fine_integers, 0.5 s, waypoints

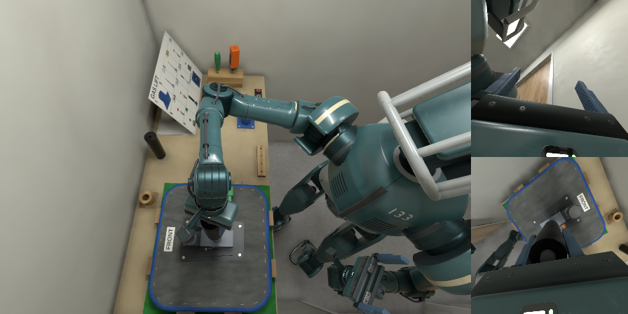R 470 -180 362, 17 13 -98, 56 -83 -2, 49. L 227 156 421, -6 11 99, 95 31 2, 110. Base. Camera 495 -66 964, -29 -35 -89, -81 59 3
46951,-18044,36193,-29149,-8836,-3150,4895,22664,15614,42066,-543,-1172,-12515,11000,0,0,0

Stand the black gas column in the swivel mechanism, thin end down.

46895,-18097,35662,-29144,-8842,-3156,3927,22611,15641,42074,-543,-1180,-12515,11000,-19,-4,-2
